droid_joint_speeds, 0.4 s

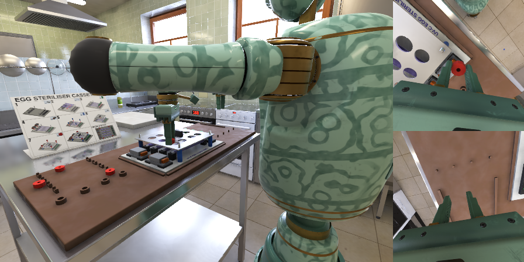R joints 113 53 -107 90 -114 105 2, 519 -337 164, 0 0 -100, 0 100 0, 34. L joints 100 49 -93 121 126 -108 135, 406 195 128, 0 1 -100, -48 88 1, 29. Torso joints 339. Base. Camera -41 636 323, 58 -77 -26, -80 -60 -3

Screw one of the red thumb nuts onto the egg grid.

[0.00, 0.00, 0.00, 0.00, 0.00, 0.00, 0.01, 0.69, 0.14, -0.30, -0.15, -0.08, -0.01, 0.19, 0.94, 0.83, 0.000, 0.000, 0.000, 0.000]
